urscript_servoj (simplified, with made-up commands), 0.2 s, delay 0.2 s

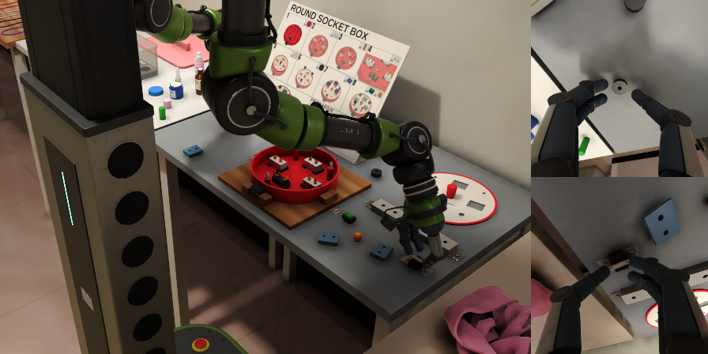R joints 19 -12 83 -39 -65 -76, 354 -373 30, 16 3 -99, 26 96 7, 25, tips 0 -22 145, 12 22 147, -12 19 146. L joints 24 3 70 21 -102 36, 393 324 39, 3 6 -100, -49 -87 -7, 33, tips 0 26 146, 12 -24 147, -12 -24 147. Torso joints 816. Base. Camera -493 -922 836, 53 65 -55, 77 -63 1
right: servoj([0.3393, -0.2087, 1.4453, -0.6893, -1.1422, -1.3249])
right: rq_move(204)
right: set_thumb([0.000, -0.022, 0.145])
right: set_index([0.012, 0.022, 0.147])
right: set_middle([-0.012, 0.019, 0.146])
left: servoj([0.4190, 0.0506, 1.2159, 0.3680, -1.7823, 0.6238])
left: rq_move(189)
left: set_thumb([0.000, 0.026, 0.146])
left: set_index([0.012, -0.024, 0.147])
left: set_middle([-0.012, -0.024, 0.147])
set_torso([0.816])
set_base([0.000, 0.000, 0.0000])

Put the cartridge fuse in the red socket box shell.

right: servoj([0.1034, -0.2724, 1.5744, -0.6669, -1.3558, -1.1976])
right: rq_move(234)
right: set_thumb([0.000, -0.018, 0.144])
right: set_index([0.012, 0.016, 0.145])
right: set_middle([-0.012, 0.018, 0.146])
left: set_thumb([0.000, 0.026, 0.145])
